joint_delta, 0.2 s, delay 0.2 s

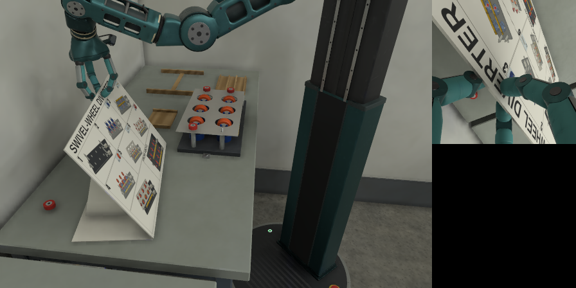R joints 25 56 58 -29 -102 -125, 570 -261 258, -6 18 -98, 1 98 18, 18, tips 0 -23 153, 4 2 148, -21 12 153. Torso joints 811. Base. Camera 796 574 632, -49 -68 -55, -82 58 1

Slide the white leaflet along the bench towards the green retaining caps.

R465463582525508391485t500500500i495498497m502499499 B500500500
